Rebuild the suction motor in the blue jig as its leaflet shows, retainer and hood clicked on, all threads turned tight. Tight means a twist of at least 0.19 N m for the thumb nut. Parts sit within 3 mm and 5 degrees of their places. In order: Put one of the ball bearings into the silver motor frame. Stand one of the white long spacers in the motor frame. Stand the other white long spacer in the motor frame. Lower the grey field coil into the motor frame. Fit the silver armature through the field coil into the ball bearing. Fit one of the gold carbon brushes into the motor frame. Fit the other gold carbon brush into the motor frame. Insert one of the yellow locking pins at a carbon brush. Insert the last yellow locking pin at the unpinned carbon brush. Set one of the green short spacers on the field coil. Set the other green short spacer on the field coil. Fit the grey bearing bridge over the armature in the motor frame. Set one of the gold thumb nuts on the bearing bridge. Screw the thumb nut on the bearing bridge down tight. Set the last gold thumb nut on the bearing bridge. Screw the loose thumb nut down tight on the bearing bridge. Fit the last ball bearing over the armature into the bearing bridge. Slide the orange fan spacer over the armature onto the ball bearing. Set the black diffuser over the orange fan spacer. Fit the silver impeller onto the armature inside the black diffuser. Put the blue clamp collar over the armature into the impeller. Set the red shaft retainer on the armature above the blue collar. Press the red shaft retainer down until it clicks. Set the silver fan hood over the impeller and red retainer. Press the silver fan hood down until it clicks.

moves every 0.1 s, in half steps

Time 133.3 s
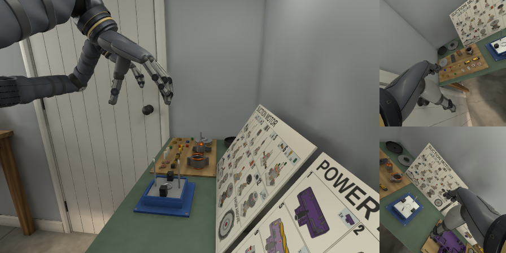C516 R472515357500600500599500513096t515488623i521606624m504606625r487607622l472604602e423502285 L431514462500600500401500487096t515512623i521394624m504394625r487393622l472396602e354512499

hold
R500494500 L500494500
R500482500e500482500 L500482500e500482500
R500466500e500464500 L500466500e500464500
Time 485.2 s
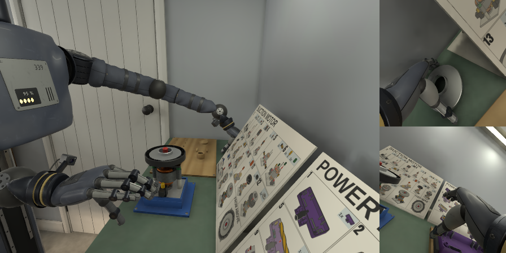C516 R472563331577564502564424489096t515488623i521606624m504606625r487607622l472604602e346568305 L554594452500600501411500547096t515530613i521376613m504376614r487375610l471380589e460519476

hold
hold
L500500500500498500500t500496502i500504503m500504503r500504503l501503503
Lt500490506i500513509m500512509r500512509l501511510
Lt500488507i500513509m500513509r500513508l501511510
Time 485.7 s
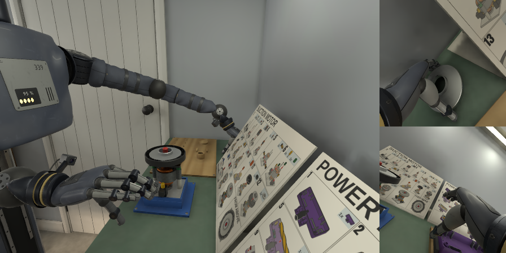C516 R472563331577564502564424489096t515488623i521606624m504606625r487607622l472604602e346568305 L554594452500600501411500546096t515525616i521383618m504382619r487382616l472386595e460519476

Li500512507m500511507r500512507l500510508
L497502500502498501500t500499501i500501499m500500498r500503501l500502501
Lt500500499i499501499
L499504502t500498500i499502500m500500498r500501500l500499499
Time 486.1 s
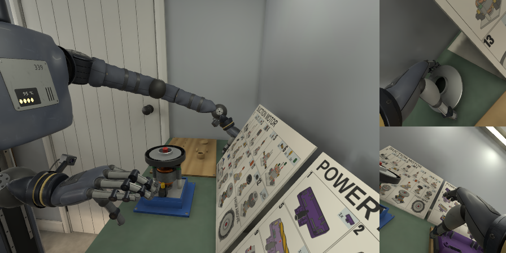C516 R472563331577564502564424489096t515488623i521606624m504606625r487607622l472604602e346568305 L554594452500600501411500545096t515525617i521385619m504384619r487388618l472391599e460519476

Lt500491503i499507504m500505503r501500500l500504503
L500500500i500507504m500507504
Lt500491503i500508503m500507503r500501500
L500500500t500491503i500509504m500507502r500502501
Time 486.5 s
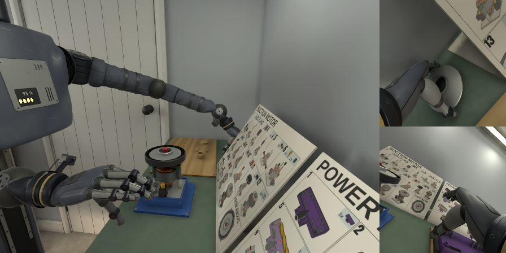C516 R472563331577564502564424489096t515488623i521606624m504606625r487607622l472604602e346568305 L554594452501600501411500545096t516521618i521386620m504385621r488388618l472395602e460519476

L500488500t500491503
L500472500t499490503i500511504m500507502
L498444499500502500500t498490503m500508502r500503501
L494424498500506500500t497489503i499512504r500504501
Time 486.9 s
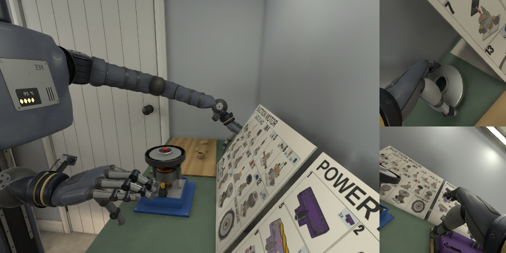C516 R472563331577564502564424489096t515488623i521606624m504606625r487607622l472604602e346568305 L554586452500600501411500546096t517520619i522385620m504385622r488388619l472396602e459516478

L487406494500510500500e488452531
L475398490499514502500e481444536
L457398484499516502500e468450544
L439410477500516500500
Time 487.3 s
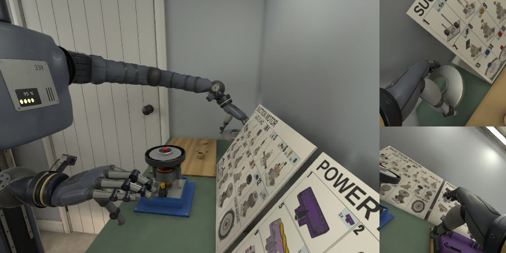C516 R472563331577564502564424489096t515488623i521606624m504606625r487607622l472604602e346569305 L547565449500600501416500555096t516520619i521385620m503385622r487389619l472396602e455505486

L421430471500518500500
L408450465499518502500t496489503m502509502
L401468460499520502500
L398476458500520503500
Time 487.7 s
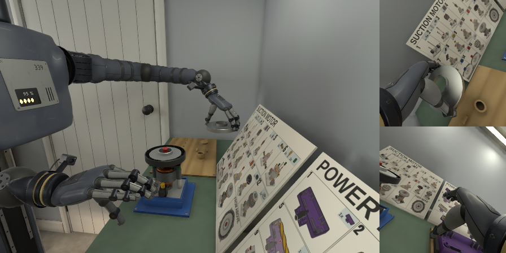C516 R472563331577564502564424489096t515488623i521606624m504606625r487607622l472604602e346568305 L528556442501600501425500566096t515520619i521386620m504385622r487389619l472396602e443501496

L400480452500522503500
L404482444499522502500
L410484434499522502500e476488514
L417484424499522502500
